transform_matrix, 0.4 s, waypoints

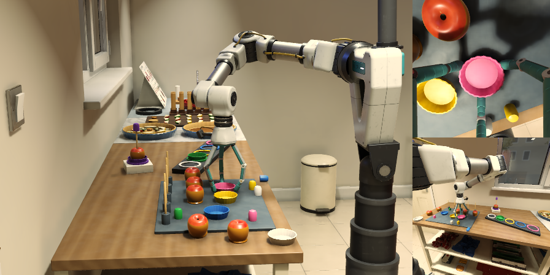R 462 -120 828, 0 0 -100, -83 -56 0, 66, tips 0 -38 199, 34 20 199, -34 20 199. Base. Camera 571 1597 1379, -3 -98 -22, -100 3 -1
matrix: 0.562 -0.827 -0.001 0.462 -0.827 -0.562 -0.002 -0.120 0.001 0.002 -1.000 0.828; gripper: 0.066; thumb: 0.000 -0.038 0.199; index: 0.034 0.020 0.199; middle: -0.034 0.020 0.199
base: 0.000 0.000 0.000

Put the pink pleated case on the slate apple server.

matrix: 0.562 -0.827 -0.001 0.462 -0.827 -0.562 -0.002 -0.149 0.001 0.002 -1.000 0.876; gripper: 0.051; thumb: 0.000 -0.034 0.199; index: 0.028 0.016 0.199; middle: -0.028 0.016 0.199
